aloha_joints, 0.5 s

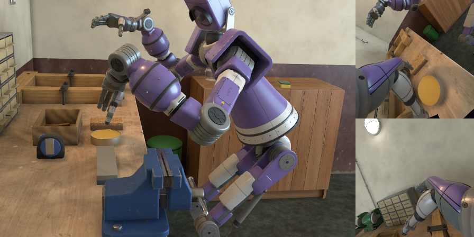R joints 54 57 18 123 -94 53 -125, 500 -241 312, 37 86 -35, 89 -22 41, 96, tips 15 -12 123, 21 106 124, 4 106 125, -13 107 122. L joints 71 54 -11 105 93 -95 -62, 497 268 86, 32 1 -95, -1 100 0, 96, tips 15 19 119, 21 -113 120, 4 -114 121, -13 -114 118. Torso joints 358. Camera 484 1456 438, -16 -94 -29, -99 16 5
[1.234, 0.938, -0.194, 1.831, 1.632, -1.651, -1.090, 1.00, 0.015, 0.019, 0.119, 0.021, -0.113, 0.120, 0.004, -0.114, 0.121, -0.013, -0.114, 0.118, 0.946, 0.999, 0.316, 2.147, -1.643, 0.931, -2.176, 1.00, 0.015, -0.012, 0.123, 0.021, 0.106, 0.124, 0.004, 0.106, 0.125, -0.013, 0.107, 0.122, 0.358]

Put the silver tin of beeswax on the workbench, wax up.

[1.114, 1.069, 0.102, 1.969, 1.729, -1.583, -1.180, 0.99, 0.016, 0.020, 0.119, 0.021, -0.113, 0.120, 0.004, -0.114, 0.121, -0.013, -0.114, 0.118, 0.947, 0.999, 0.314, 2.146, -1.643, 0.931, -2.176, 1.00, 0.015, -0.012, 0.123, 0.021, 0.106, 0.124, 0.004, 0.106, 0.125, -0.013, 0.107, 0.122, 0.358]
